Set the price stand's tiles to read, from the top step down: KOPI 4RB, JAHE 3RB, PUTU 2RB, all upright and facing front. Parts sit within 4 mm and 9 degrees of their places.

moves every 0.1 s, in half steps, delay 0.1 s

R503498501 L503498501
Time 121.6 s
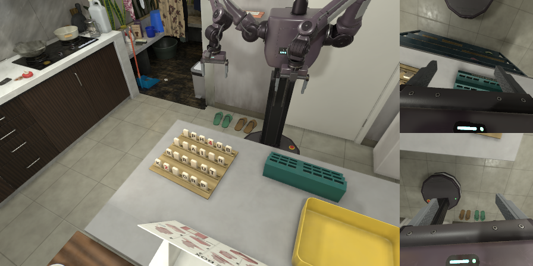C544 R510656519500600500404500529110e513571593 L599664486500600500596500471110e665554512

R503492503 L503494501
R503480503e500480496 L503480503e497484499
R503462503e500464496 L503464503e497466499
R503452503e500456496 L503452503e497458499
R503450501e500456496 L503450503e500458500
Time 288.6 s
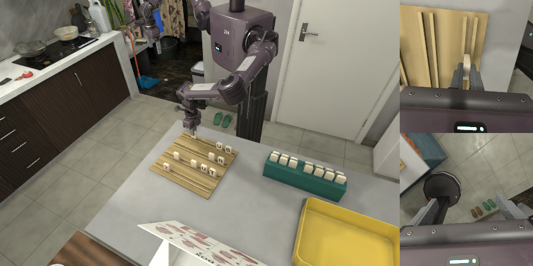C544 R425641578500600500445500584110e476556634 L478722480500600500553500585011e525622432

L521466479500498500500
L544468453500490500500
L569470431500482500500
L588470413500472500500
L600468407500462500500
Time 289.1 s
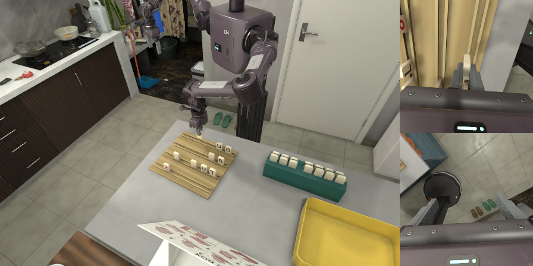C544 R425642578500600500445500584110e476556634 L487714470500600500547500588011e537616424

L606468409500450500500
L606466411500440500500
L611466416502432499500
L613464419501426497500
L617464424499422498500
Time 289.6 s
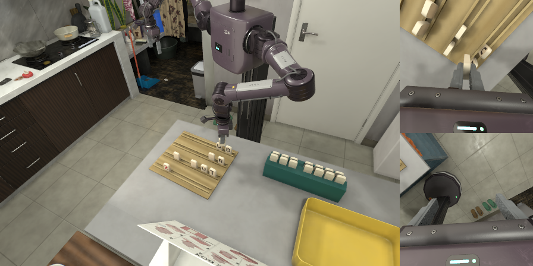C544 R425641578500600500445500584110e476556634 L518704443499600501491499600011e580610419

L621464428499422498500
L624464434500422500500
L624464440500422500500
Re497500497 L627468446500422500500e595480591
L629472449499422498500e573458587
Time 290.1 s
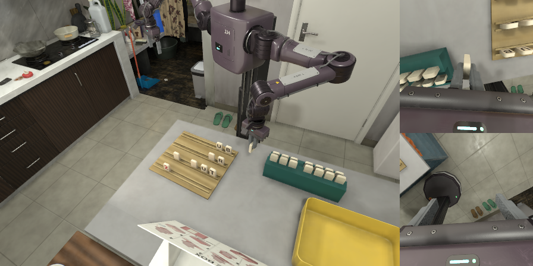C544 R426641578500600500445500584110e475556633 L551694424499600500425499566011e618607438

L630478453501422497500e555434580
L630482457499422498500e536426574
L633488463499422498500e531444572
L635496468500424500500
L637506476500422500500
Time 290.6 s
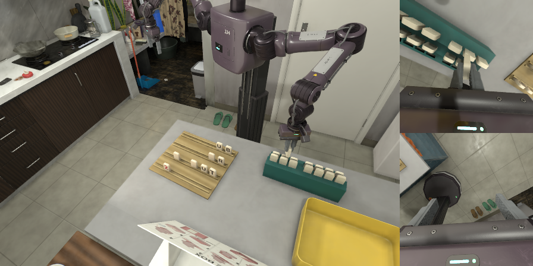C544 R425641578500600500445500584110e475556633 L584689413500600500400500505011e633592460

L637514481499422498500e517498545
L636522485499426498500e514510535
L635532491500430500500e511516524
L625544495500436500500e509520514
L612554499499446498500e506526504
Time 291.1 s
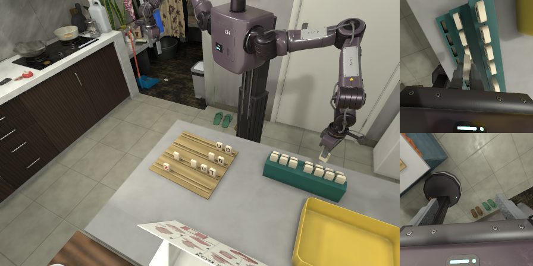C544 R426641578500600500445500584110e475556633 L625696408499600501426500432011e637592472

L589562501499458498500e504532494
L567568502499470498500e500536485
L543570502499480498500e497542479
L521564502500490500500
L507548501500496500500
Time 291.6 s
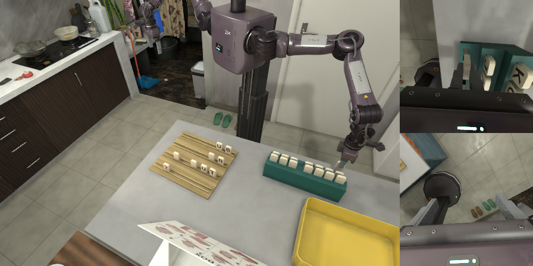C544 R426641578500600500445500584110e475556633 L645714407499600500452500412011e638602469

L501532502
L499514503
hold
hold
hold
hold
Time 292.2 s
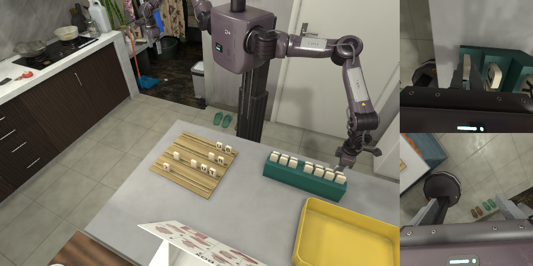C544 R426641578500600500445500584110e475556633 L645720407500600501452500412011e637606466

hold
L500498504
L498498505
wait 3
L501500502
L502506504
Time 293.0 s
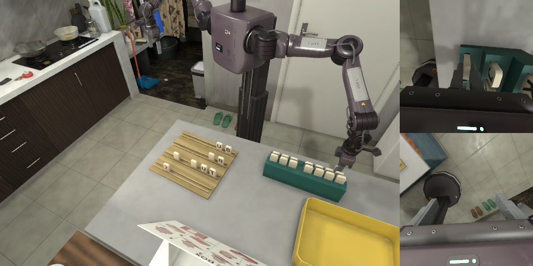C544 R426641578500600500445500584110e475556633 L645720408500600501452500412011e637606467

L500508504
L500508504
L499510503
L501510502
L501510502
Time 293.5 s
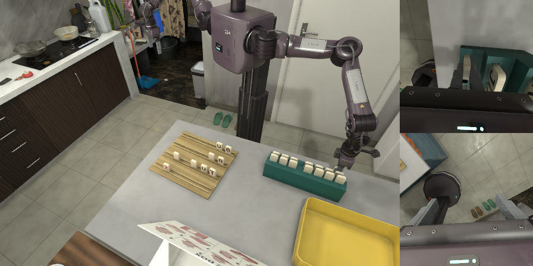C544 R426641578500600500445500584110e475556633 L645723408499600501452500412011e637607466

L501510502
L501508502
hold
L499500503
hold
